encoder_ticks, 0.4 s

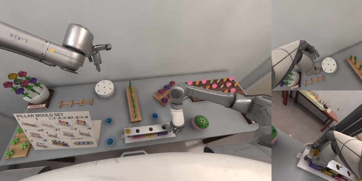R joints 28 56 -58 107 -96 96 53, 306 -262 115, 0 1 -100, -100 4 0, 35, tips 14 25 134, 26 76 135, 6 76 135, -11 44 71. L joints 105 58 -114 134 49 -68 120, 584 139 382, 0 0 -100, -98 -17 0, 40, tips 14 -23 134, 25 -79 136, 6 -79 135, -11 -43 71. Torso joints 918. Base. Head -6 55. Camera 128 -9 785, 56 -6 -82, -11 -99 0
2363,2686,1385,3260,952,3144,2647,35,14,25,134,26,76,135,6,76,135,-11,44,71,3245,2710,747,3570,2604,1269,3416,40,14,-23,134,25,-79,136,6,-79,135,-11,-43,71,918,0,0,2048,1979,2677

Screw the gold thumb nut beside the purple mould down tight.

2612,2623,1056,3334,830,3193,2387,35,15,25,134,26,76,135,6,76,135,-11,44,70,3245,2710,747,3571,2603,1269,3417,40,14,-23,134,25,-79,136,6,-79,135,-11,-43,71,919,0,0,2048,1979,2677
